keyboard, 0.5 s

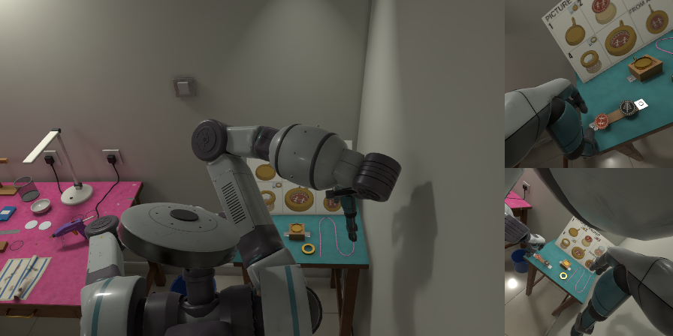R 195 763 766, 0 100 0, -6 0 100, 119, tips 21 -14 152, 30 130 154, 6 130 155. L -115 1100 985, -1 100 1, 0 1 -100, 21, tips 24 -29 133, 25 -87 135, 8 -54 93. Base. Camera 1145, -5 60 80, 100 8 0

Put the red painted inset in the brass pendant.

L> d6 f7 s2
